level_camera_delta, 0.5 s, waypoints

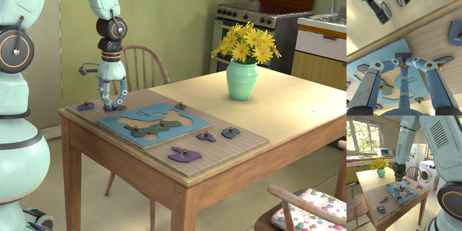R -174 522 1382, -1 100 0, 18 0 98, 8, tips 0 -12 145, 10 6 145, -11 6 145. Base. Camera 598, 2 37 93, 100 -6 0

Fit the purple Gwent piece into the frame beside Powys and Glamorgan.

R605501410500564500492t500511494i486492492m514492492 B500500500
